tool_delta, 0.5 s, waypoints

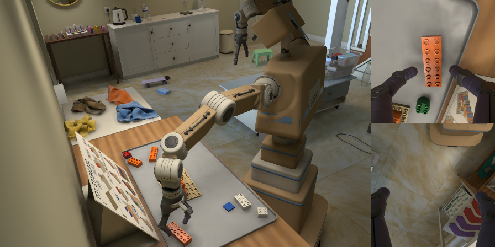R 278 542 1652, 0 100 0, -57 0 -82, 126, tips 0 -74 146, 0 74 147. L -90 763 664, 0 100 0, -75 0 -66, 48, tips 0 33 146, 0 -32 147. Base. Camera 814, -4 50 87, 100 8 0

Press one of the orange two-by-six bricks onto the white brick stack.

R500500500500500500500i500500500 L501501522500500500501t500500500i500500500 B500500500
